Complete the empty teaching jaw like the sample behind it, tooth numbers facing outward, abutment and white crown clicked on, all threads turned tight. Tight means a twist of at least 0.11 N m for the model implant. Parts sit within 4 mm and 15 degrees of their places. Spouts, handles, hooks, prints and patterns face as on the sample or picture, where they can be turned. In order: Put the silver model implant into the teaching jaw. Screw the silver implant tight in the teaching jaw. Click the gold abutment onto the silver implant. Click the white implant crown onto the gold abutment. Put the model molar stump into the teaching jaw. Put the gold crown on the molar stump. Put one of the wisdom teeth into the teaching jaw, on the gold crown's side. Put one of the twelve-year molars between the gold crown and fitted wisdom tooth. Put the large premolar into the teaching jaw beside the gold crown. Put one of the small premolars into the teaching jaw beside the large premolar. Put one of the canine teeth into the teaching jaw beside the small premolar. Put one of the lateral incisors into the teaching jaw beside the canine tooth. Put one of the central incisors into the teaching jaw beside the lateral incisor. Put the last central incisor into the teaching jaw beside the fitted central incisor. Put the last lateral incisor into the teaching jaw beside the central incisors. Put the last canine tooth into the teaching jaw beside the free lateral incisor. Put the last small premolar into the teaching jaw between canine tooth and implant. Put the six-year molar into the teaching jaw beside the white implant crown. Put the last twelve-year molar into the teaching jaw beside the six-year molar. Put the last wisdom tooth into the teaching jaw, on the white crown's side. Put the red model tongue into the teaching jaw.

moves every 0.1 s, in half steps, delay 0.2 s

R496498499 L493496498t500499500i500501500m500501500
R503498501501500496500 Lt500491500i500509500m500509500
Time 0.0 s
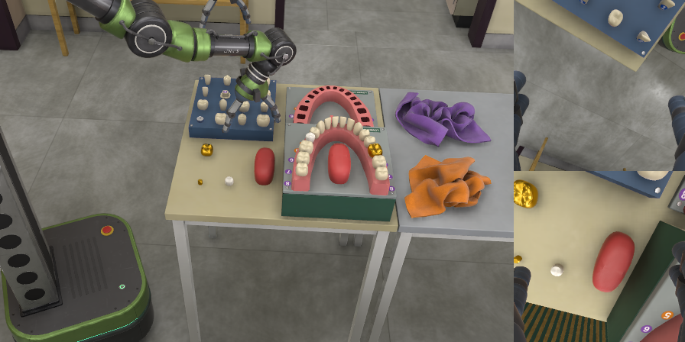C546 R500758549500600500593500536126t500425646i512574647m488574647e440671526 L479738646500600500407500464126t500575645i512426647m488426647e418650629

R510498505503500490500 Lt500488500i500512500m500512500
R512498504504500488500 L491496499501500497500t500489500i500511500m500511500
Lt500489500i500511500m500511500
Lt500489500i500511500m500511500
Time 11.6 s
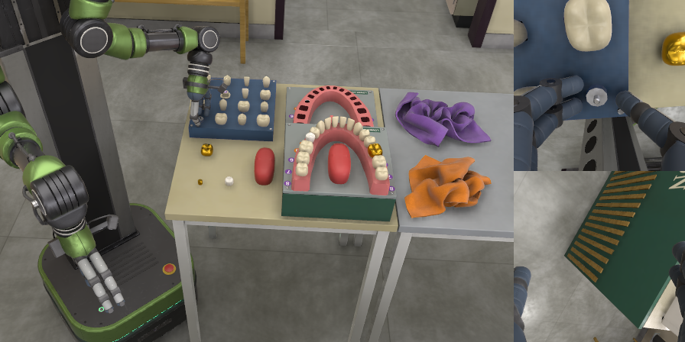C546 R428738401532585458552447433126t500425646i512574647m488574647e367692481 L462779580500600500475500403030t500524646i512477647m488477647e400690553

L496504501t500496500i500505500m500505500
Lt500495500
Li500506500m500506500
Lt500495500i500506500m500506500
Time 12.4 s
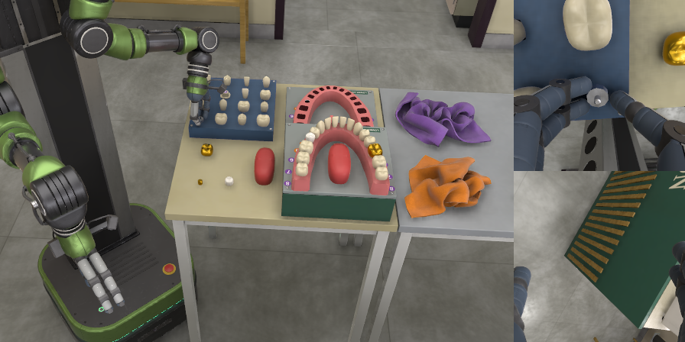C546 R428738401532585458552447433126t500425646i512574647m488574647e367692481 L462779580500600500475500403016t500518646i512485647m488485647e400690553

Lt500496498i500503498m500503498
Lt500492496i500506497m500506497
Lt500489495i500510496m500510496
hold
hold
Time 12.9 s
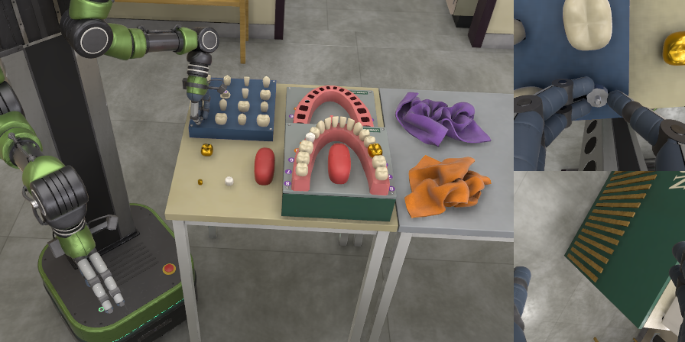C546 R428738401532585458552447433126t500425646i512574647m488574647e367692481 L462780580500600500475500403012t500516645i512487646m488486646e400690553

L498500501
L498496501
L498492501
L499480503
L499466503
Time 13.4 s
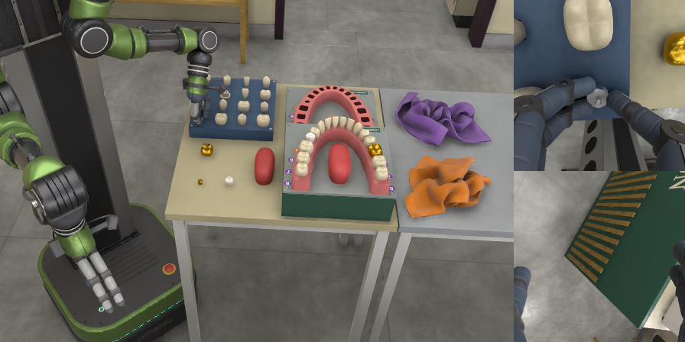C546 R428738401532585458552447433126t500425646i512574647m488574647e367692481 L462780580500600500475500403011t500515645i512488646m488487646e400690553

L499442503
L505422502500496500500
L535416511500472500500
L575426521500444500500
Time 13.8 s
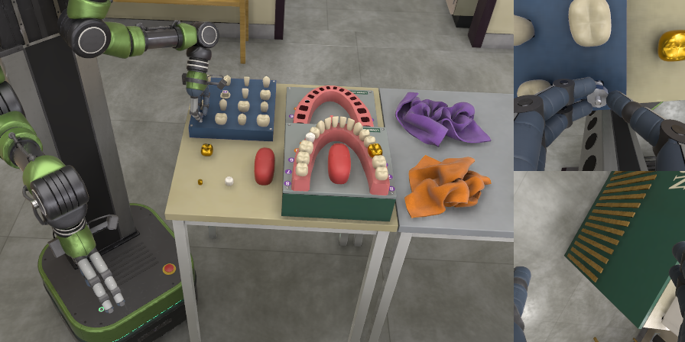C546 R428738401532585458552447433126t500425646i512574647m488574647e367692481 L461774580500600500476500403011t500515645i512488646m488487646e399689552

L612452531498422501500
L632478535498412501500
L643496536498406501500
L646502537499404498500
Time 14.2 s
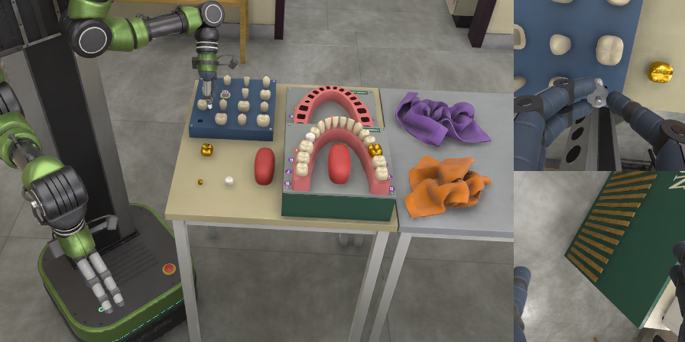C546 R427738401532585458552447433126t500425646i512574647m488574647e367692481 L472761583500600501503501400011t500515645i512488646m488487646e401690554

L648506536499404498500
L646506537499404498500
L646506537501406497500
L646506537501406497500
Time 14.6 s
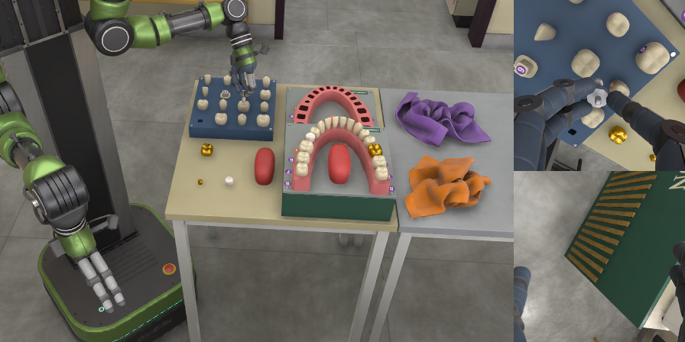C546 R428738401532585458552447433126t500425646i512574647m488574647e367692481 L498761589499600500557501418011t500515645i512488646m488487646e412696565

L641508536501408497500
L634510534501412497500
L616508530501424497500
L595510525503438497500
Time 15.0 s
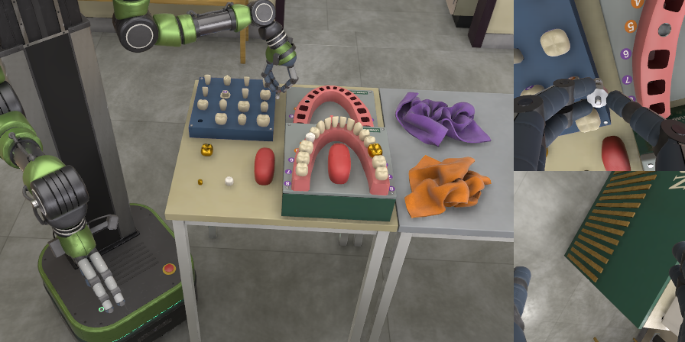C546 R428738401532585458552447433126t500425646i512574647m488574647e367692481 L524762595498600499593501463011t500515645i512488646m488487646e428698573

L563518517503458497500
L535524511501474497500
L515520506
hold
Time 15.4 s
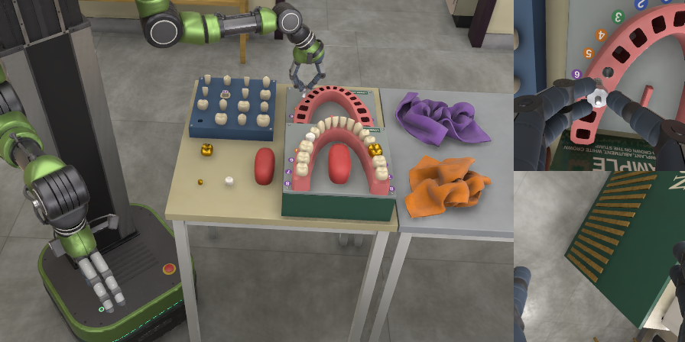C546 R428738401532585458552447433126t500425646i512574647m488574647e366692481 L542765600499600499600501502011t500515645i512488646m488487646e442698578

L499500503502498499500
hold
hold
hold
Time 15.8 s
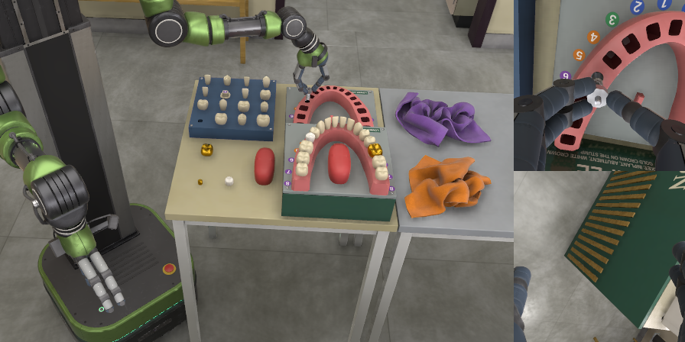C546 R428738401532585458552447433126t500425646i512574647m488574647e366692481 L544767601500600500600500508011t500515645i512488646m488487646e444698578

hold
hold
L497498499
L496498499
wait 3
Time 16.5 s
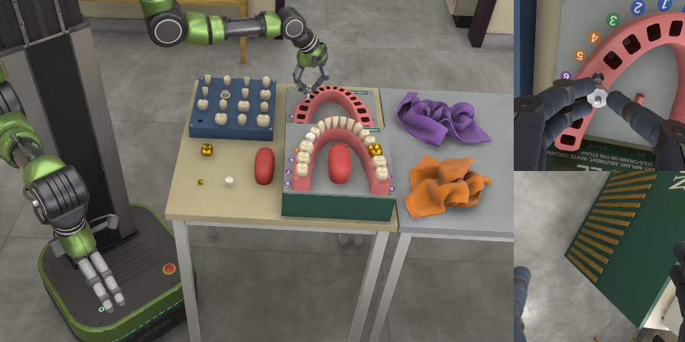C546 R428738401532585458552447433126t500425646i512574647m488574647e366692481 L544767600500600500600500508011t500515645i512488646m488487646e444698578

L498510501
L498520501
L498524501
L498520501
L498518501
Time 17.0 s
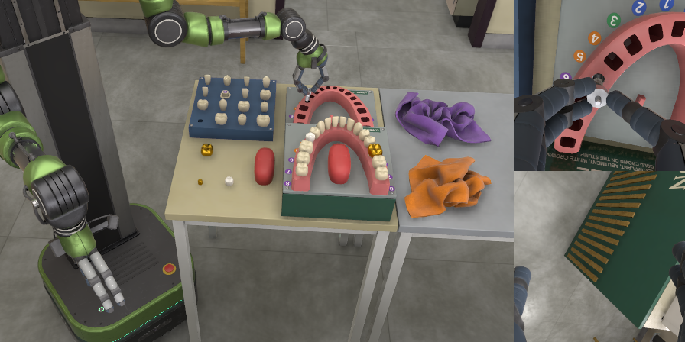C546 R428738401532585458552447433126t500425646i512574647m488574647e366692481 L544769600500600500600500508011t500515645i512488646m488487646e444698578

L498518501
L498520501
L496518501
L496512501
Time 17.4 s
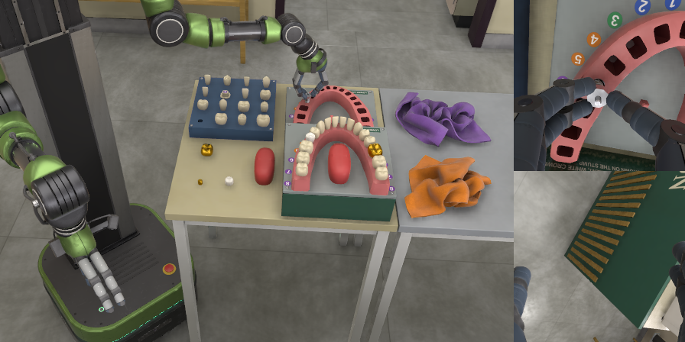C546 R428738401532585458552447433126t500425646i512574647m488574647e366692481 L544773601500600500600500508011t500515645i512488646m488487646e445698578

hold
L497502499
hold
hold
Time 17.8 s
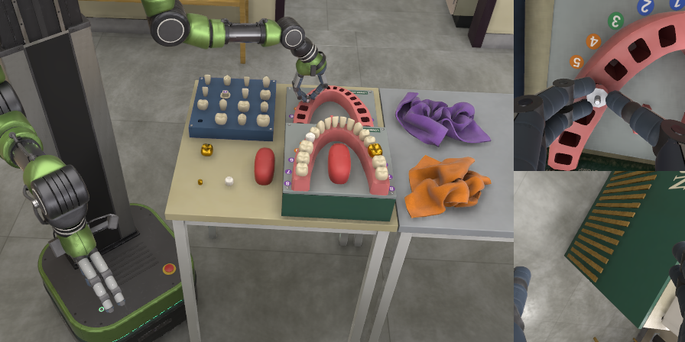C546 R428738401532585458552447433126t500425646i512574647m488574647e367692481 L544775601500600500600500508010t500515644i512488646m488487646e446698579

L497502499498536501500
L497502499498572501500
L497502497500602500500
L497502497500616500500
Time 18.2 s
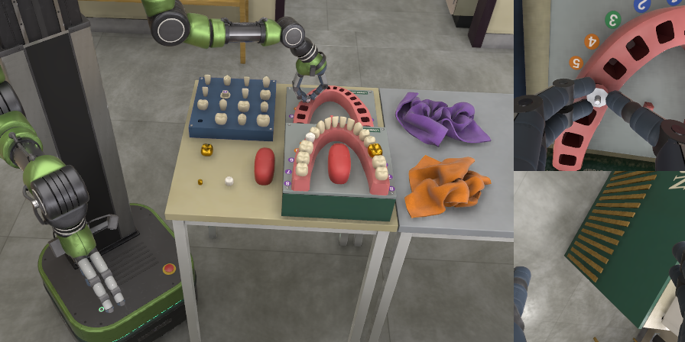C546 R428738401532585458552447433126t500425646i512574647m488574647e367692481 L544775601499600500600501497010t500515644i512488646m488487646e446698579

L497502497499626498500
L497502497497630499500
L495502498497632499500
L495502498498632501500
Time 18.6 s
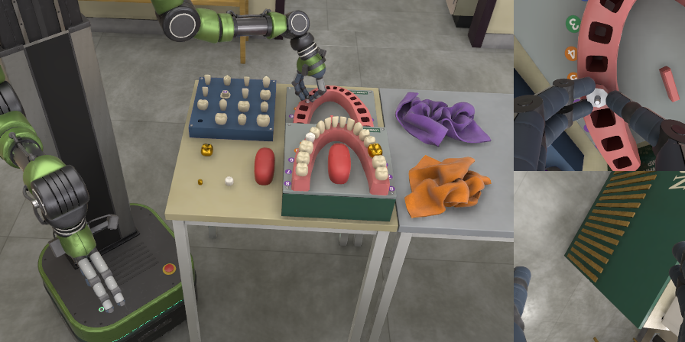C546 R428738401532585458552447433126t500425646i512574647m488574647e367692481 L544775600500600501574501433010t500515644i512488646m488487646e452696582

L495502498498632501500
L496502499499632503500
L496502499499632503500
L496502499499632503500
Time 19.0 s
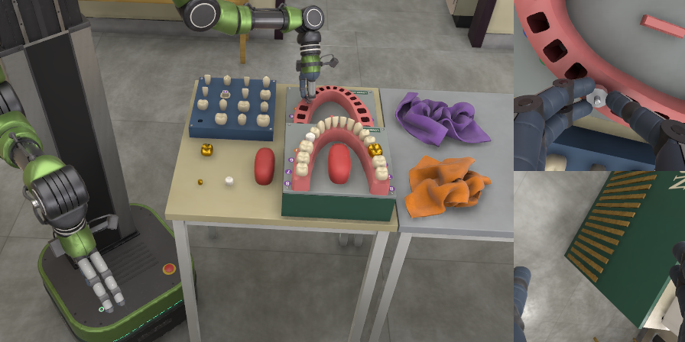C546 R428738401532585458552447433126t500425646i512574647m488574647e367692481 L544775600501600501503501400010t500515644i512487646m488487646e464692588

L496502499499632503500
L496502499499632503500
L496502501501632502500
L496502501501632502500
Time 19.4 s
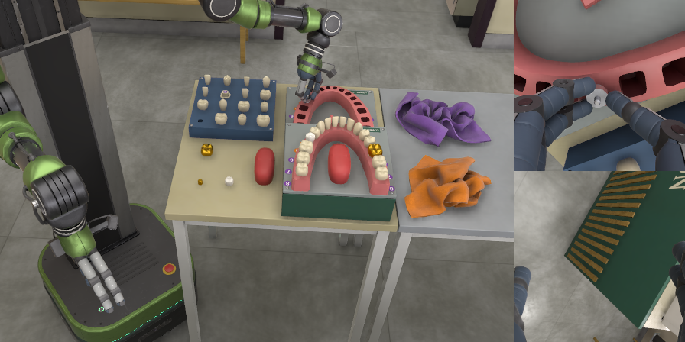C546 R428738401532585458552447433126t500425646i512574647m488574647e367692481 L543775600501600500430501428010t500515644i512488646m488487646e478686590

L496502501501632502500
L496502501501632502500
L498502501501632502500
L498502501501632502500
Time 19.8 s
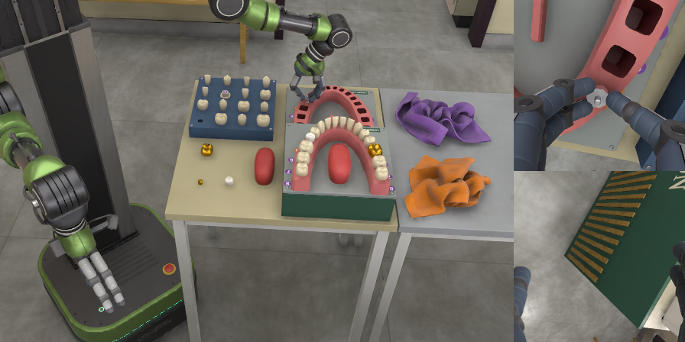C546 R428738401532585458552447433126t500425646i512574647m488574647e367692481 L543775601501600500400501500010t500515644i512488646m488487646e484683586

L498502501502632499500
L498502501502632499500
L500502500502632499500
L500502500502632499500
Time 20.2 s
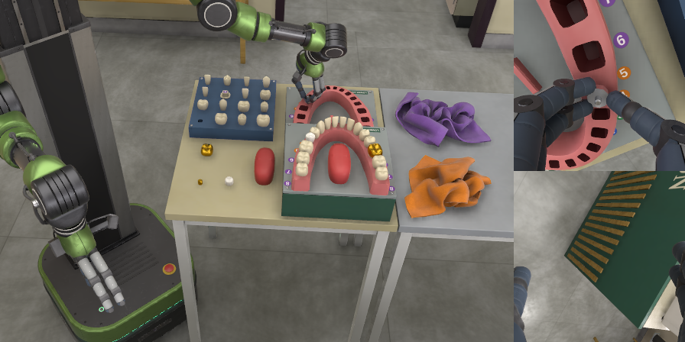C546 R428738401532585458552447433126t500425646i512574647m488574647e366692481 L543775601500600499430501572010t500515644i512488646m488487646e477687581

L500502500502632499500
L500502500501632497500
L500502500501630497500
L499504498499630498500
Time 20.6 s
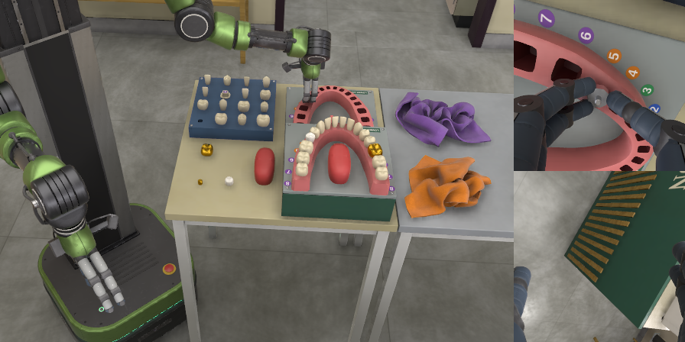C546 R428738401532585458552447433126t500425646i512574647m488574647e367692481 L544776601499600499503501600010t500515644i512488646m488488646e463694578

L499504498501626497500
L499502498501616497500
L499502498501604497500
L499502498499572498500
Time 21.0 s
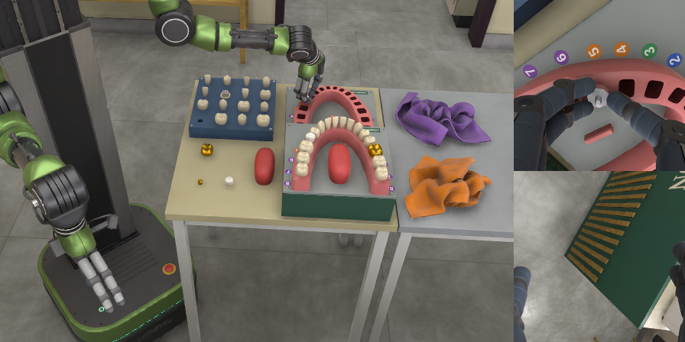C546 R428738401532585458552447433126t500425646i512574647m488574647e367692481 L544776601499600499566501575010t500515644i512488646m488488646e450697578

hold
L499502498499512498500
hold
Lt500491497i500510496
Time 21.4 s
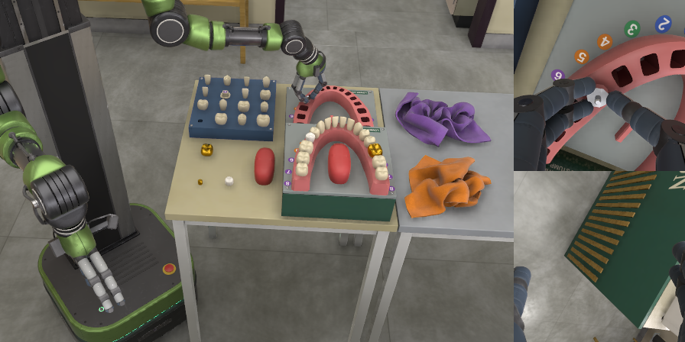C546 R428738401532585458552447433126t500425646i512574647m488574647e367692481 L544776601499600500593500535010t500515644i512488646m488488646e446698578

Lt500493498i500508497m500506498
L499500498498496501500t500497499i500503499m500502499
L499498498500492500500t500501500i500499500m500499500
L499496498500488500500t500502500i500498500m500498500
L497496499500482500500t500503500i500497500m500497500
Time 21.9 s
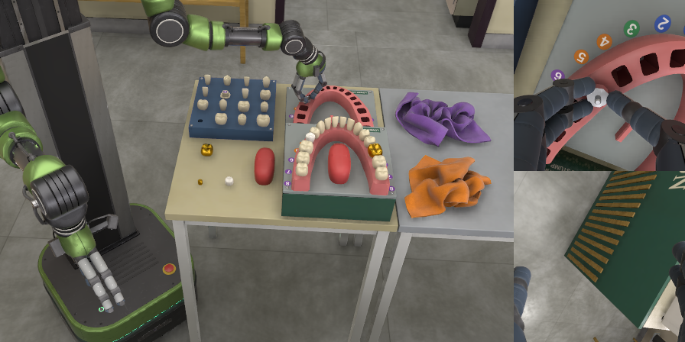C546 R428738401532585458552447433126t500425646i512574647m488574647e367692481 L544776601500600500593500536012t500516645i512487647m488487646e446698578

L497496499498456501500t500504500i500496500m500496500
L498496501500426500500t500506500i500492500m500494500
L497496503500400500500t500505501
L499496503502386499500t500502501i500496500m500496500
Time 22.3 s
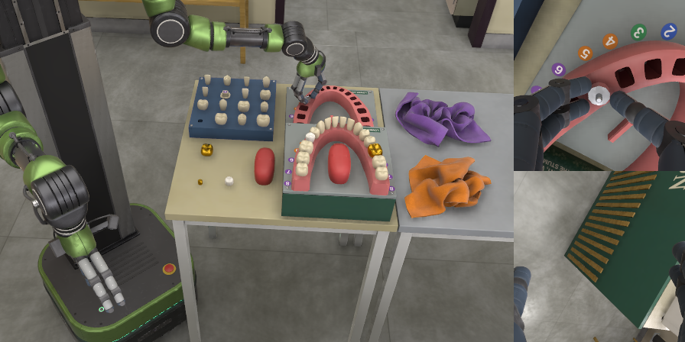C546 R428738401532585458552447433126t500425646i512574647m488574647e367692481 L544775600499600499585501552019t500519645i512484647m488483646e446698578

L499498503502376499500
L499498503502372499500
L499498503502372499500
L498496501502372499500
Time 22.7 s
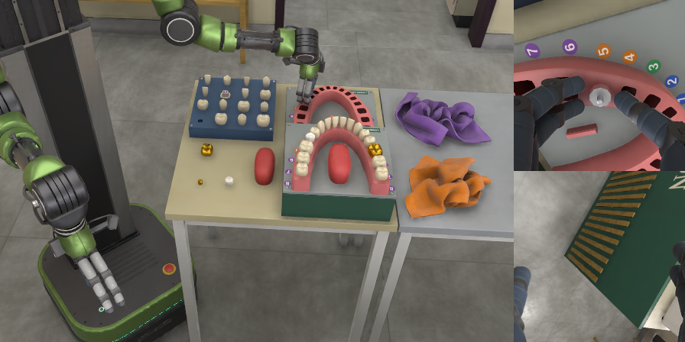C546 R428738401532585458552447433126t500425646i512574647m488574647e366692481 L544775601499600499531501595027t500522646i512478647m488479646e454696577

L498496501500372500500
L496498499501372502500
L496498501499372503500
L496496499499372503500
